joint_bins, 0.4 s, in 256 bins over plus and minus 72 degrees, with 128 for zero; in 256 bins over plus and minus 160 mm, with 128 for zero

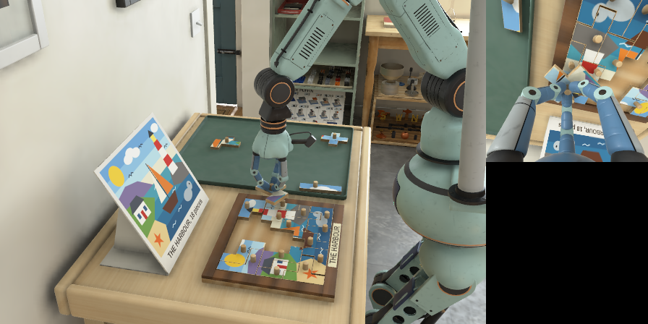R joints -36 25 113 -7 36 -43, 353 262 80, 0 -1 -100, 9 100 -1, 7, tips 0 -10 146, 10 6 146, -11 6 146. Torso joints 291. Base. Camera 8 1284 729, 33 -81 -48, -93 -38 -1

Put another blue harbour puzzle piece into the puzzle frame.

111 139 109 127 138 110 0 128 128 128 128 128 128 128 128 128 128 128 128 128
